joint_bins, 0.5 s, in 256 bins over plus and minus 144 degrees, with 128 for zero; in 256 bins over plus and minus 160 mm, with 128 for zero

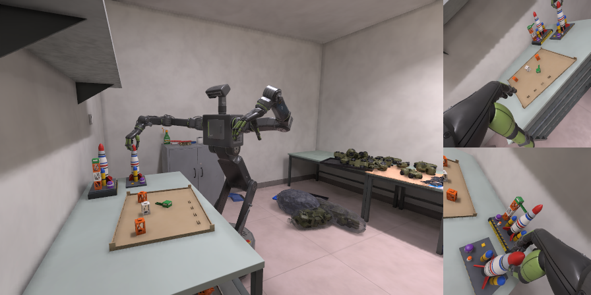R joints 102 70 -99 95 81 -57 23, 542 -380 240, 0 1 -100, 99 10 0, 22, tips 14 27 124, 24 64 126, 6 65 125, -10 40 63, -21 39 57. L joints 104 80 -76 73 111 -90 -41, 442 500 364, 1 -1 -100, -76 65 -1, 96, tips 15 12 123, 21 -106 124, 4 -106 125, -13 -107 122, -28 -104 102. Torso joints 444. Base. Camera 1213 1002 459, -75 -64 -15, -65 76 0

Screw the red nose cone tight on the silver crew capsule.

130 118 125 130 111 103 183 19 128 128 128 128 128 128 128 128 128 128 128 124 128 129 125 128 128 128 128 128 128 128 255 128 128 128 128 128 128 128 128 128 128 128 128 128 128 128 127 128 128 128
